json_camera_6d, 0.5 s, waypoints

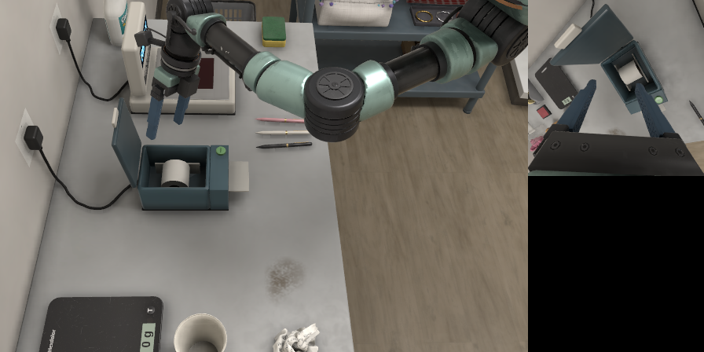R -192 -100 1014, -29 69 67, 55 -45 70, 66. Camera 1008, 5 -56 -83
{"arm": {"position": [-0.192, -0.100, 1.014], "rotation": [-0.780, -0.573, 0.251, 0.554, -0.446, 0.703], "gripper": 0.066}}

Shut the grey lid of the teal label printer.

{"arm": {"position": [-0.264, -0.124, 0.968], "rotation": [-0.890, -0.349, -0.293, 0.094, -0.769, 0.632], "gripper": 0.066}}
